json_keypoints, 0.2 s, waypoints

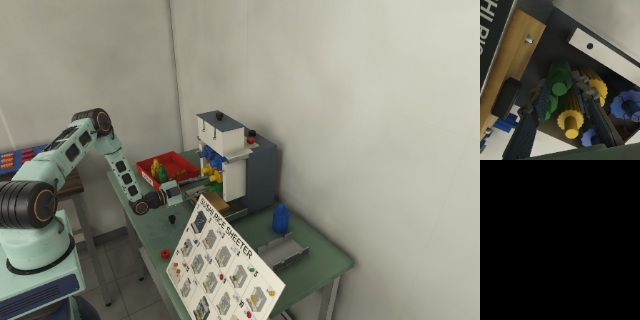R 613 263 120, 100 0 -2, 1 71 70, 37. Base. Camera 137 -758 841, 47 74 -48, 84 -54 0
{"arm": {"points": [493.1, 262.6, 121.9, 612.8, 242.6, 99.7, 613.4, 283.1, 139.8]}, "base": [0.0, 0.0, 0.000]}

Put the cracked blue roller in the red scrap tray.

{"arm": {"points": [489.0, 262.0, 122.8, 608.7, 242.1, 100.7, 609.3, 282.6, 140.8]}}
